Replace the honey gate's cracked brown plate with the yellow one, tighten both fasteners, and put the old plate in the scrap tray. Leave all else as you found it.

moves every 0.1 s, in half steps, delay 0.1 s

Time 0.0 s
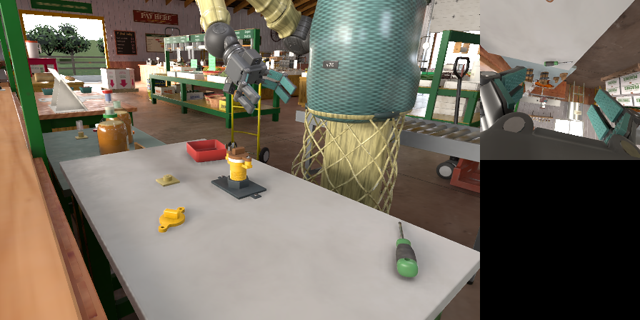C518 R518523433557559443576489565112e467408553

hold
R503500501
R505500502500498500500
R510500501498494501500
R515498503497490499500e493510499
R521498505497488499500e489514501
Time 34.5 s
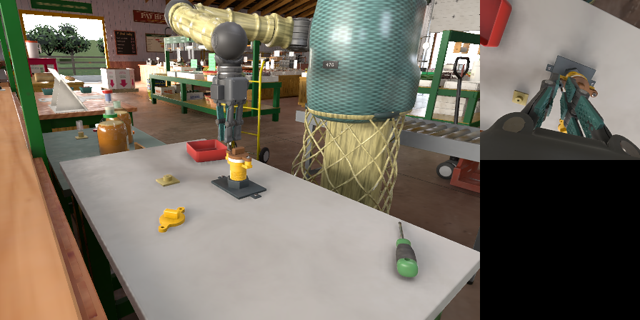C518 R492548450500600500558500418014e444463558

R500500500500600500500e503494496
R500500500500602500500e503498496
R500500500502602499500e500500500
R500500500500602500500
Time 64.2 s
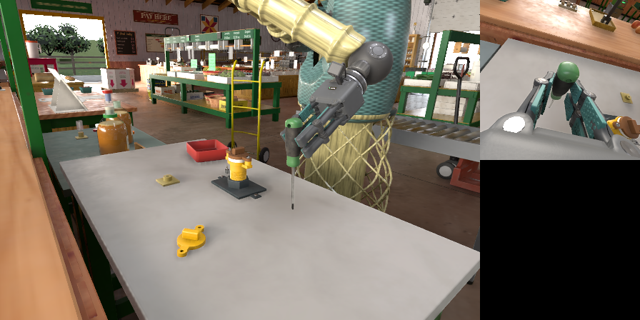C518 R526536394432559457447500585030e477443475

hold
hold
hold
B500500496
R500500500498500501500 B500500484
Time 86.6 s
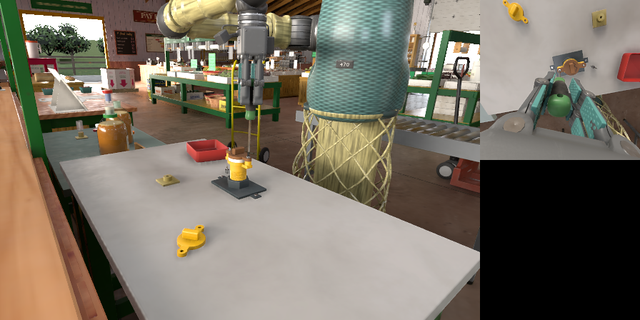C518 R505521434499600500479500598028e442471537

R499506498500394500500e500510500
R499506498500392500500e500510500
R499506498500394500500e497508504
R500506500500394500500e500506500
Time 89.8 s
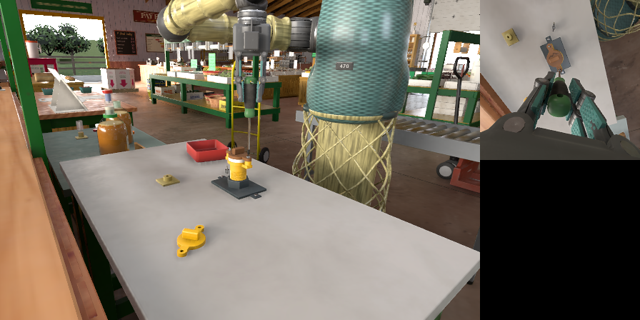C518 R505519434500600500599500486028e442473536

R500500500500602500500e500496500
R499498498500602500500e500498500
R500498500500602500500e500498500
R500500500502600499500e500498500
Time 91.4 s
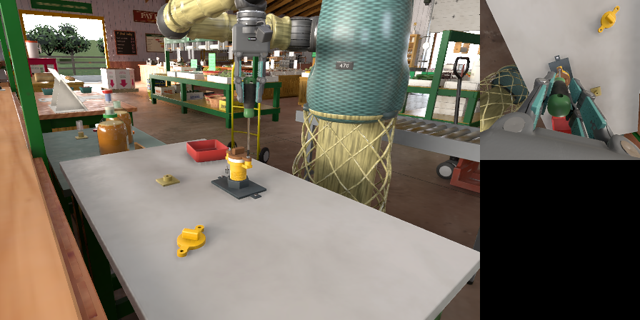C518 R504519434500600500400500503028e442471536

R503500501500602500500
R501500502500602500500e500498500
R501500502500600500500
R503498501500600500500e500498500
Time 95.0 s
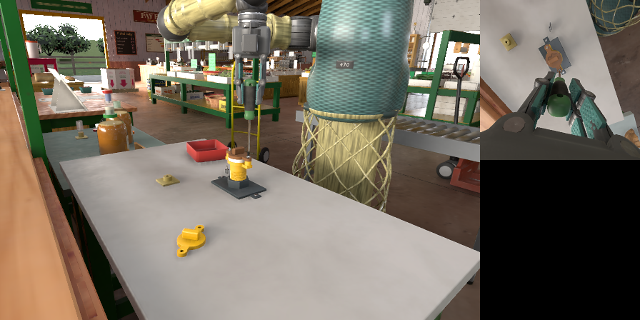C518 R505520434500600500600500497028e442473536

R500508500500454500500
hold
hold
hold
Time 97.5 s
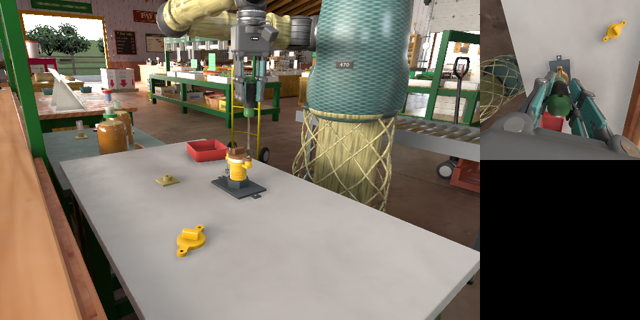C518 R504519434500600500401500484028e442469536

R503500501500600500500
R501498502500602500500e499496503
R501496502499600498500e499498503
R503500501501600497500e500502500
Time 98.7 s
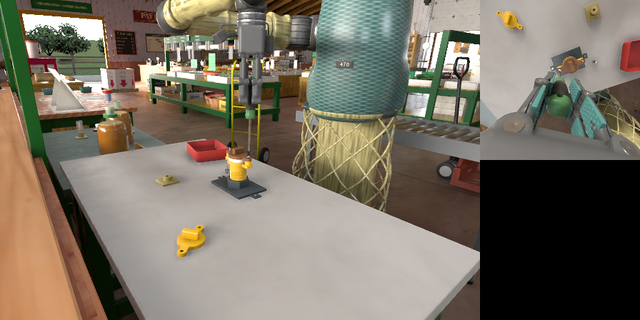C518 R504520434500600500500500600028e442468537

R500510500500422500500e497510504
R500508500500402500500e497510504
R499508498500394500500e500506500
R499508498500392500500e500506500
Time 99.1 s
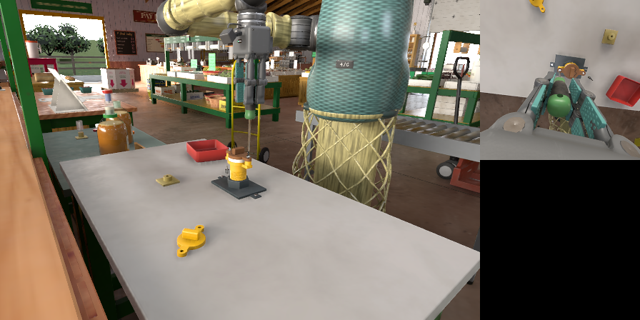C518 R504521434500600500445500583028e442468537

R501508497500394500500e501508497
R502508499500396500500e501510497
R502508499500394500500e497508504
R500508500499392498500e500508500
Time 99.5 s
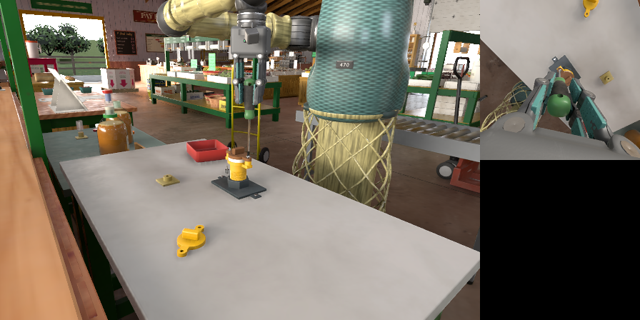C518 R504520434500600500402499521028e442469536

R499508498499394498500e500506500
R501508497500394500500e501508497
R502508499500394500500e501510497
R502508499500394500500e500506500
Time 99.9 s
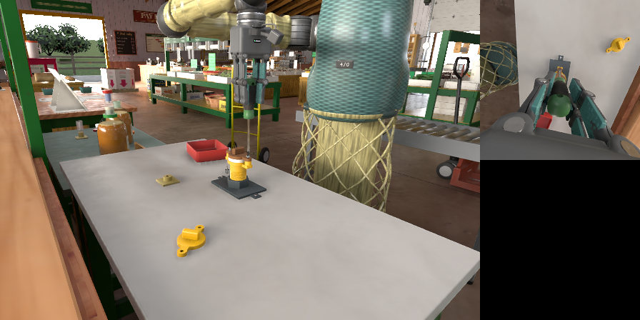C518 R504520434499600500416500446028e442470536

R502508499499392498500e500510500
R502508499499394498500e500508500
R502508499499394498500e500506500
R502508499500394500500e500506500
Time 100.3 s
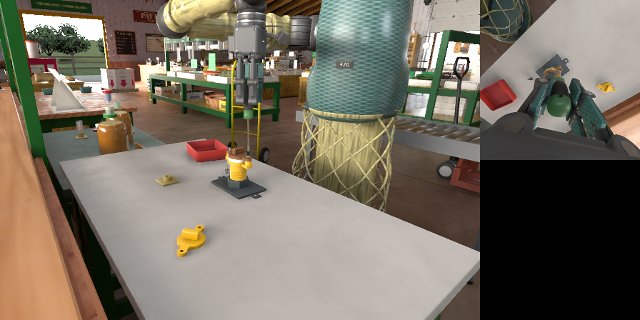C518 R504520433500600500479500402028e442470536

R502508499500394500500e500506500
R502508499500394500500e500506500
R502508499500394500500e500506500
R503508501500394500500e500508500
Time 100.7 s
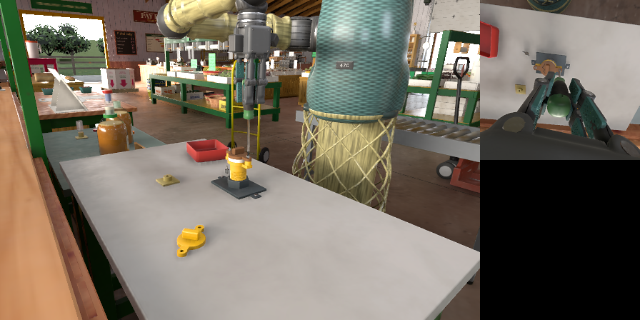C518 R504520433500600500553500415028e442471536

R503508501500394500500e497510504
R500508500502394499500e497508504
R500508500502392499500e500504500
R501508502500392500500e500506500
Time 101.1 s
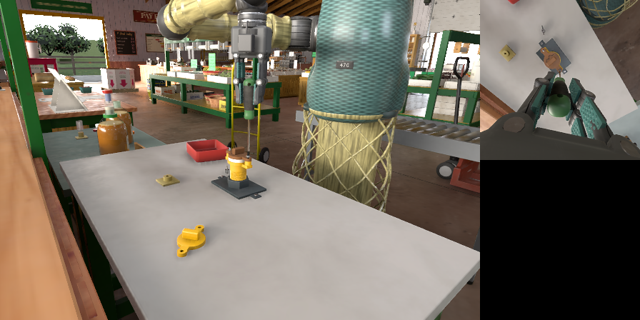C518 R505520434500600500597500477028e442472536

R501508502500414500500e500504500
R500508500502456499500e500504500
R502508499502486499500e498506496
hold
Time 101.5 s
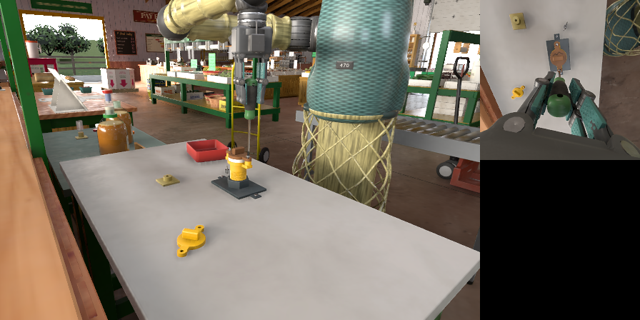C518 R505520434500600500597500525028e442472536

hold
hold
R500498500e500508500
R500488500502504499500
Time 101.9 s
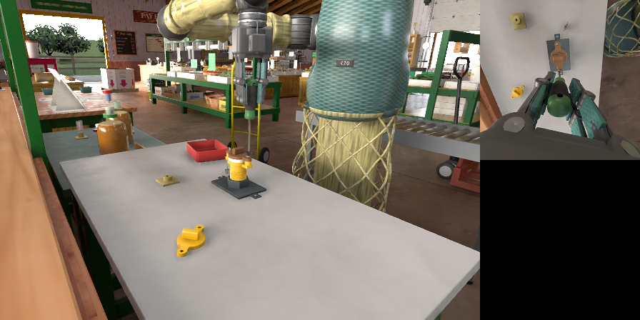C518 R505520434500600500597500525028e442472536

R502488499500540500500
R503490501500580500500e500494500
R503496501500598500500
R499500498500600500500e500500500
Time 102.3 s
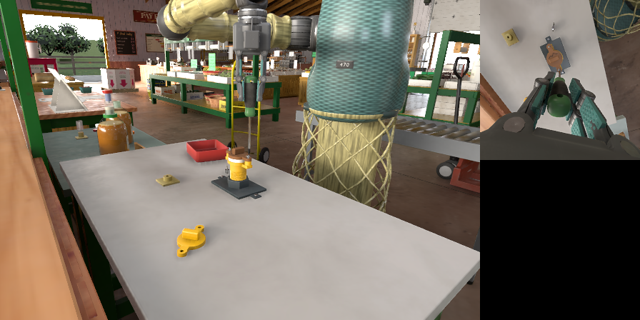C518 R505519434500600500599500486028e442472536

R499498498500602500500
R500500500500602500500e500500500
R502498499500602500500
R502500499500600500500e500498500
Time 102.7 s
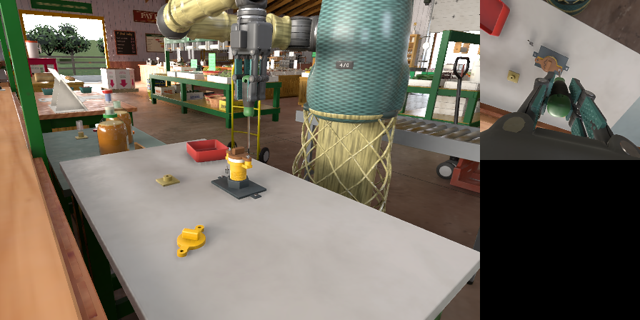C518 R505519434500600500563500422028e442471536

R500498500500602500500e500502500
R500500500500600500500
R500500500500600500500e500496500
R500498500500602500500
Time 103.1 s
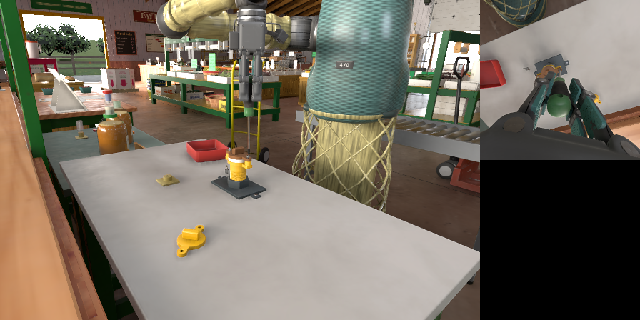C518 R504519433500600500492500400028e442470536

R500500500502602499500e500498500
R500498500502600499500e500500500
R501500502500600500500e500500500
R501498502500602500500
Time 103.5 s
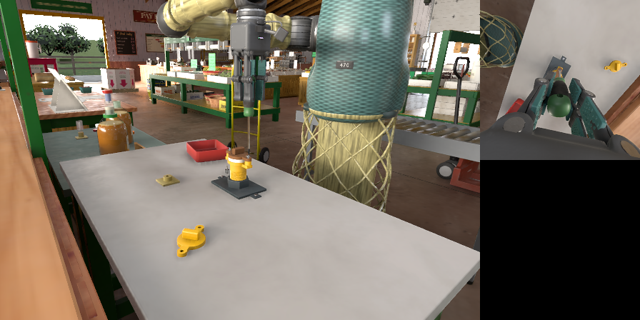C518 R504519433500600500426500433028e442470536

R501498502500602500500e499492503
R500498500500602500500e500502500
R500500500500600500500
R502498499500602500500e500496500
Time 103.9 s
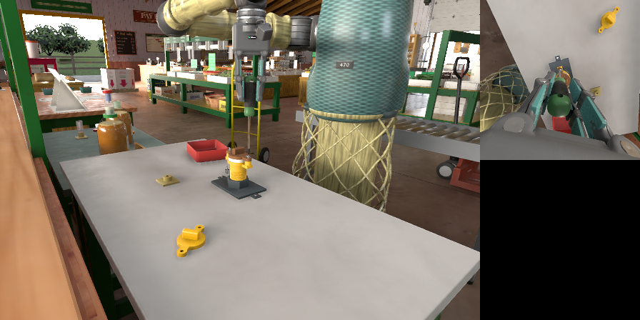C518 R504519434500600500400500503028e442469537

R504498503500602500500
R504500503502602499500e499496503
R500498500500600500500e500500500
R500500500500600500500
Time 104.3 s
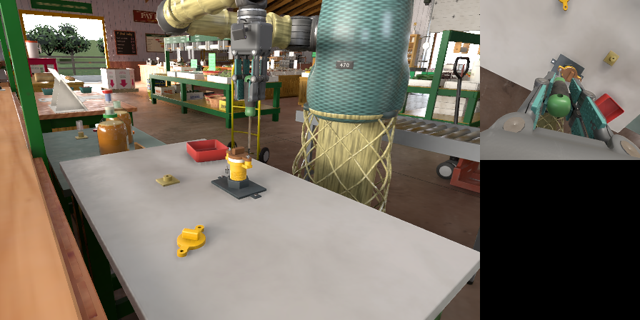C518 R504519434500600500430500571028e442467537

R502498499500602500500e500494500
R503500501500600500500
R502506499500574500500e500500500
R502514499500534500500
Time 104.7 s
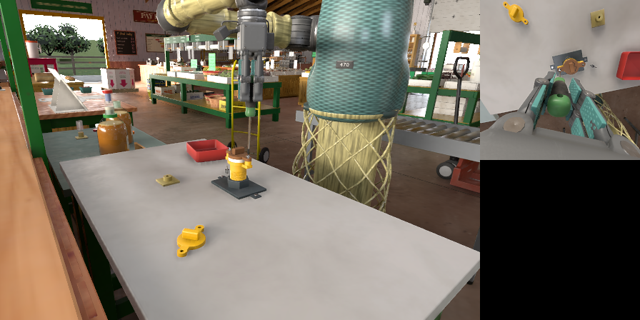C518 R504519434500600500495500600028e442466537

R500514500500502500500
R500508500500482500500
R500508500500454500500e497510504
R500508500500422500500e497510504
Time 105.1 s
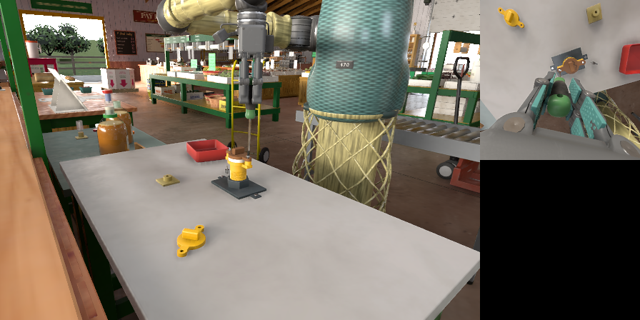C518 R504520434500600500493500600028e442467537

R500508500500402500500e497508504
R500506500500394500500e501508497
R502506499500392500500
R501506497500392500500e500506500
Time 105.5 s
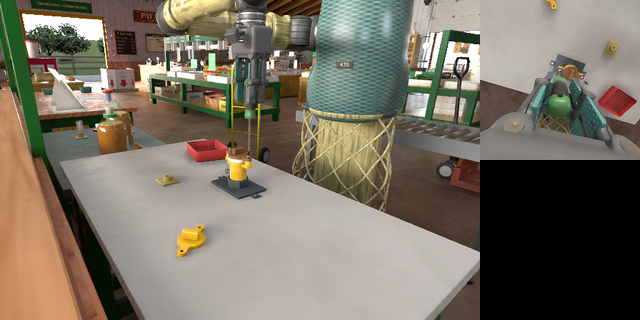C518 R504520434500600500430500571028e442468537

R500506500500394500500e500510500
R500506500499394498500e497512504
R500506500499394498500e497510504
R502506499500394500500e501508497
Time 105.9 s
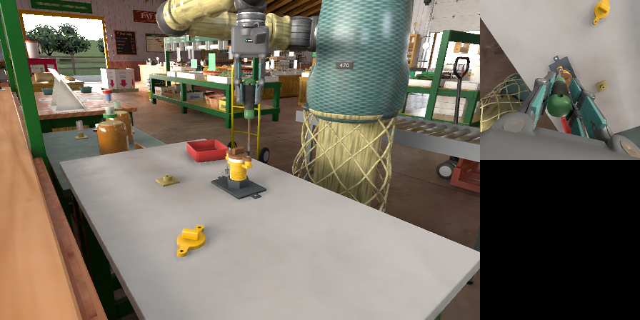C518 R504520434500600500400500501028e442469537

R504506498500394500500e501510497
R502506499500394500500
R502506499499394498500e500506500
R502506499499392498500e497512504
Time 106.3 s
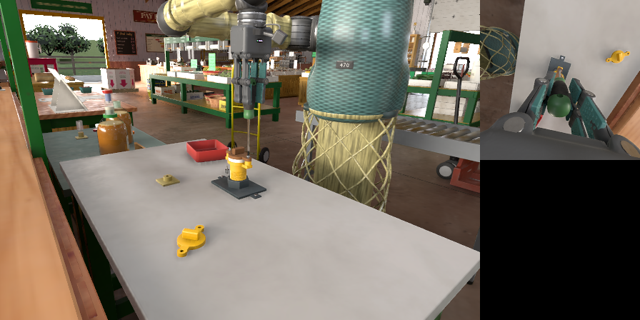C518 R504520434500600500428500431028e442469536

R502506499500394500500e500508500
R502506499500394500500e500506500
R502506499500392500500e500508500
R502506499499394498500e500506500
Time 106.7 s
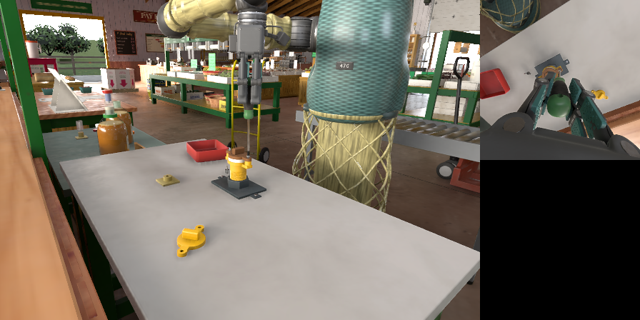C518 R504520434499600500498500400028e442470536

R502506499499394498500e500506500
R502506499500394500500e501508497
R503506501500394500500e501510497
R503506501500394500500
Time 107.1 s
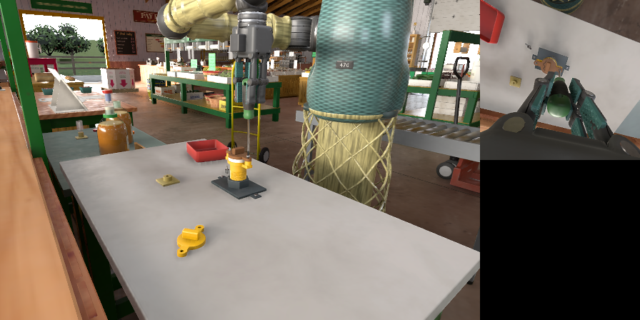C518 R505520433499600500568500427028e442471536

R501506502499394498500e499506503
R500506500502394499500e500510500
R502506499502392499500e501512497
R502506499500414500500
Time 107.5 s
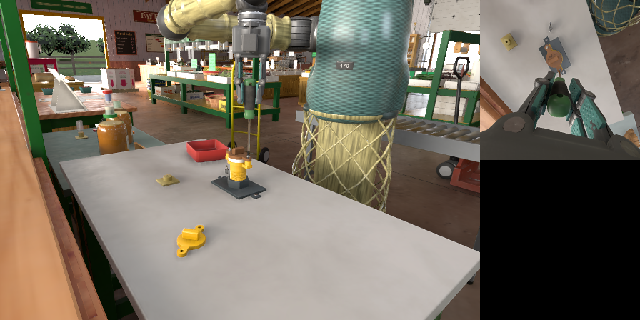C518 R505520434500600500600500496028e442472536

R503506501500454500500
hold
hold
R500498500
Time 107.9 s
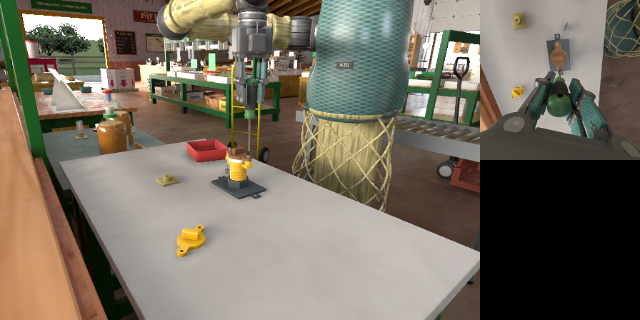C518 R505520434500600500597500526028e442471536

R500490500500506500500
R500488500500542500500e500500500
R502494499500578500500e500500500
R502500499500596500500e500498500
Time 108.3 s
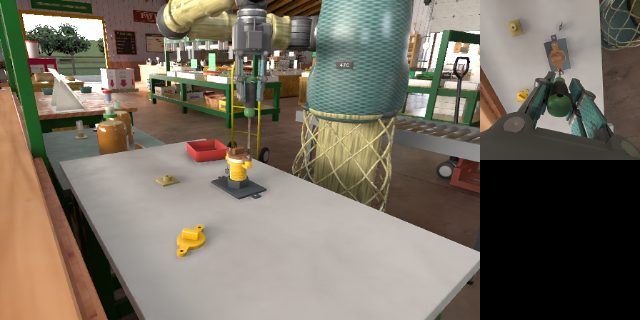C518 R505519434500600500600500505028e442471536

R502498499500602500500e500496500
R500498500500602500500e500498500
R500500500500602500500
R500500500500600500500e500498500
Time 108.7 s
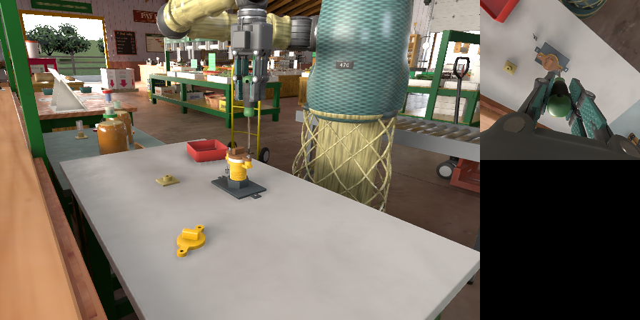C518 R504519433500600500576500435028e442471536

R502498499500602500500
R502498499500602500500e500498500
R500498500500600500500
R500500500500600500500e499496503
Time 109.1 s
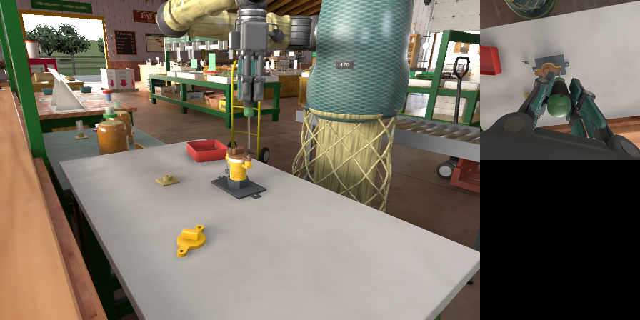C518 R505519433500600500511500401028e442469536

R500498500500602500500e500500500
R501498502500602500500
R501498502500602500500e500496500
R503500501502602499500
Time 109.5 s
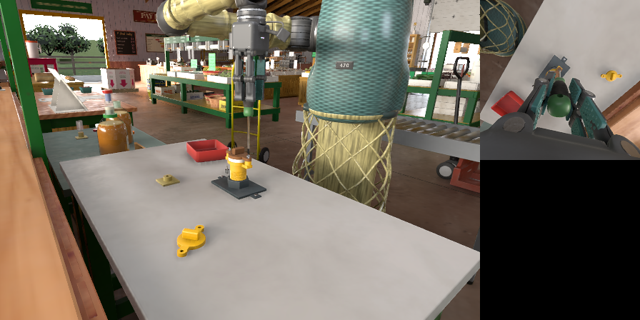C518 R504519433500600500439500421028e442468536

R501500502502600499500e500498500
R500498500500600500500
R500500500500600500500e499496503
R501498502500602500500e499496503
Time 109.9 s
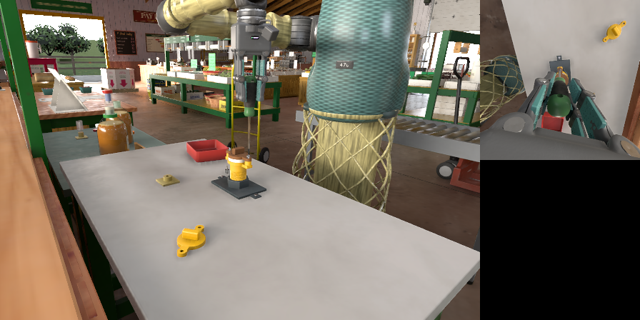C518 R504519434500600500401500484028e442467536

R503498501500602500500e500500500
R502498499500602500500
R502500499500600500500e500496500
R500498500500602500500
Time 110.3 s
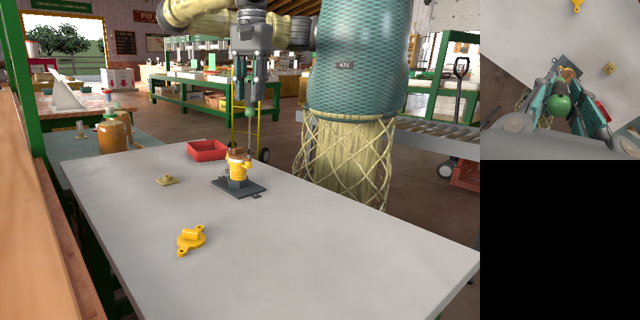C518 R504519434500600500417500556028e442466537

R501500502500602500500e499494503
R503498501500600500500e500500500
R503500501500600500500
R502506499500576500500e500500500
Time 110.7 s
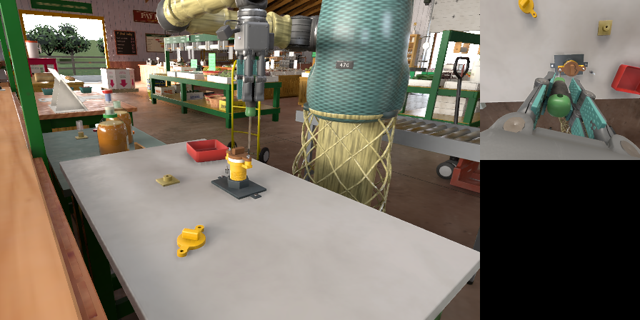C518 R505519434500600500478500598028e442465537

R502514499500534500500
R500514500500502500500
R500510500500482500500
R500510500500454500500
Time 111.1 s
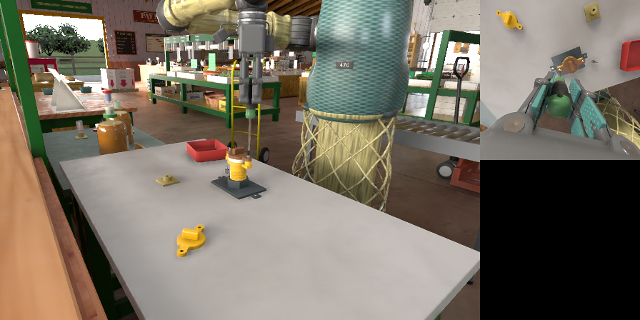C518 R505520434500600500500500600028e442465536

R500510500500422500500e497510504
R499508498500400500500e498514501
R499508498500394500500e498512501
R499508498500394500500e498512501
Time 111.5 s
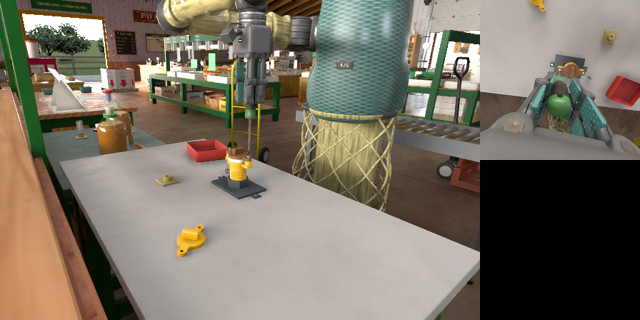C518 R504520434500600501445500583028e442466537

R502508499498394501500e497510504
R502508499499394498500e500508500
R499508498499394498500e500508500
R501508497500394500500e497508504
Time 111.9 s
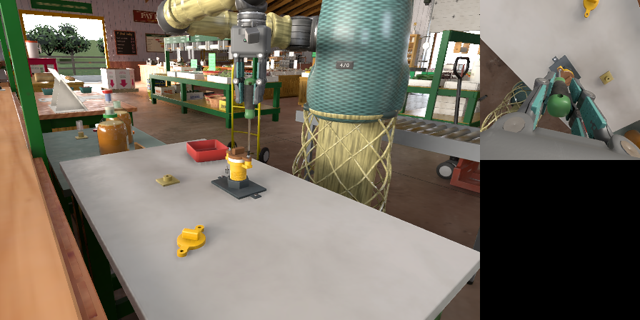C518 R504520434500600500402500521028e442467536

R502508499500394500500e497508504
R502508499499394498500e497510504
R502506499499394498500e497510504
R502506499499394498500
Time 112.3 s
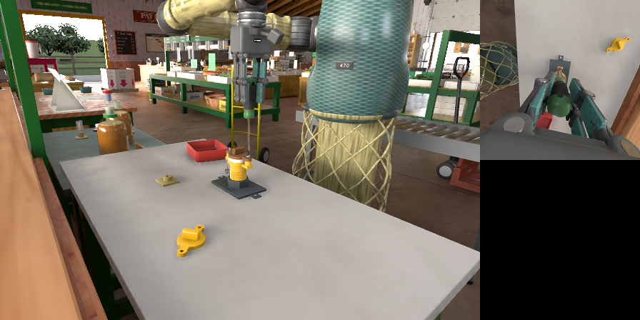C518 R504520434500600500416500446028e442468536

R502506499500394500500e501508497
R502506499500394500500
R502506499499392498500e500508500
R502506499499394498500e497514504
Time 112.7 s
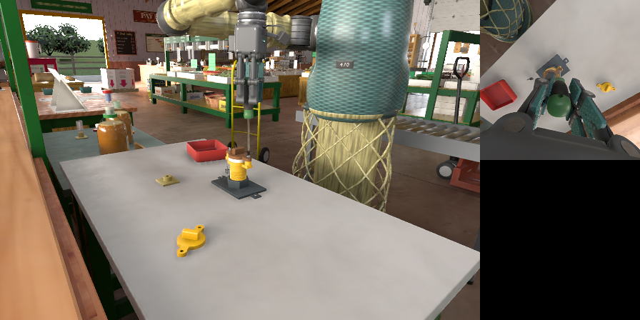C518 R504520433499600500478500402028e442469536

R502506499499394498500e500510500
R502506499500394500500e500506500
R503506501500394500500e500508500
R503506501500394500500e497508504
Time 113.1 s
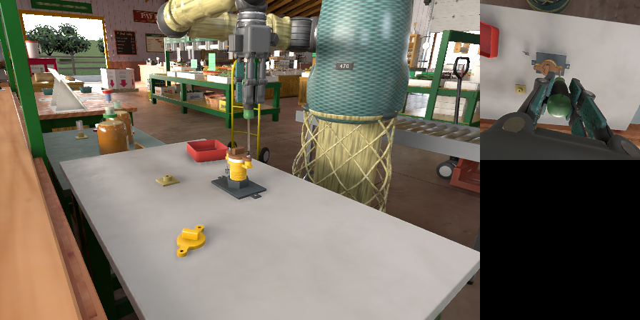C518 R505520433499600500553500415028e442470536

R502506499500394500500e501508497
R502506499502392499500e501508497
R500506500502394499500
R501506502500394500500e500508500
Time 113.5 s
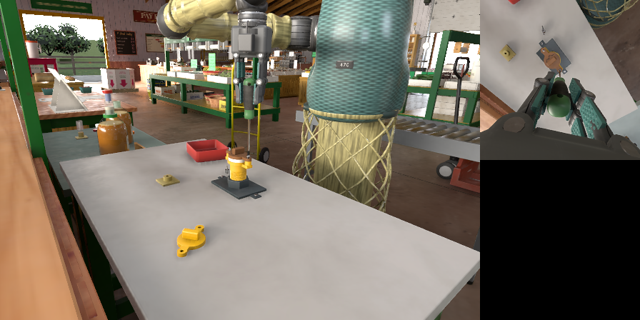C518 R505520433500600500597500477028e442471536

R501506502500412500500
R500506500500454500500
hold
hold
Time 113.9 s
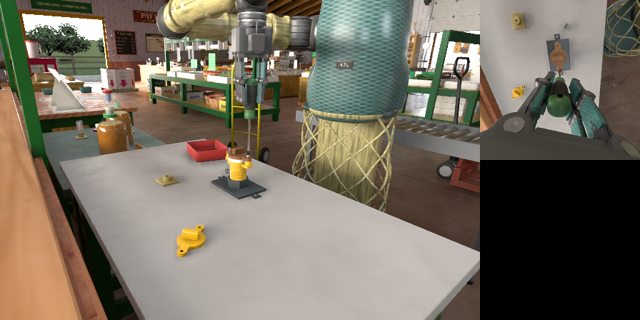C518 R505520434500600500597500525028e442471536

R502498499500498500500
R502488499
R500470496496506497500e499492503
R500464491490516499500e496494509
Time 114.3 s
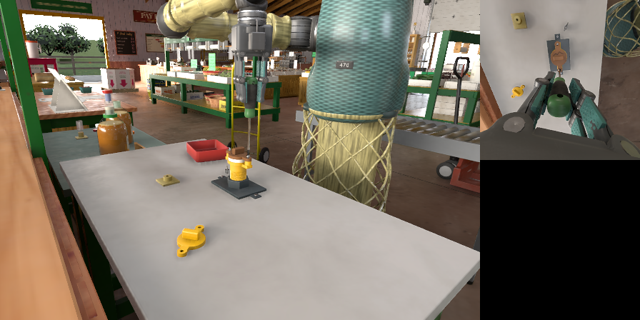C518 R505519433500600500597500525028e442470536

R499496482480532497500e492510515
R503538471469548497500e488526525
R509566463463560499500e491540516
R519572460461562503500
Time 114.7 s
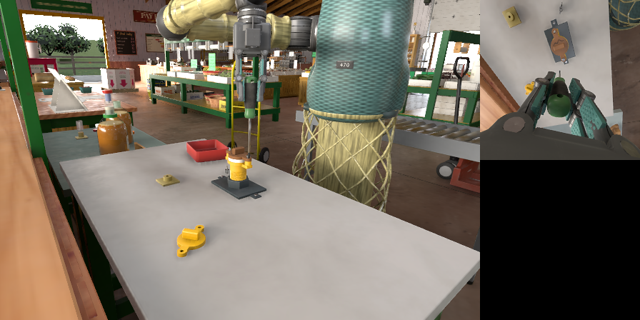C518 R505521429499598483600500497028e441472539

R531570453461560508500
R541572450464558513500e528548446
R546572447467556515500e544554422
R547570445470550516500e554550411
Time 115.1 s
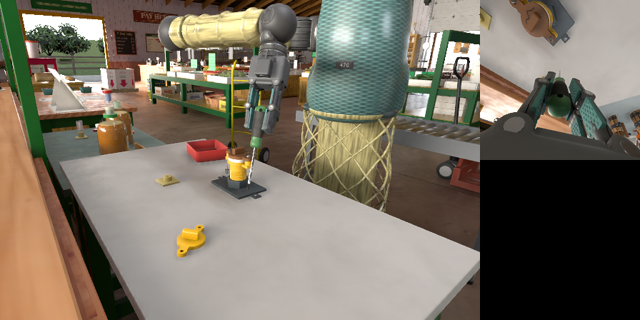C518 R511536419480590461589500454028e443481534

R544560447476542515500e560542410
R538550452481536515500e557538421
R531540460485528515500e554532432
R522532470491522509508
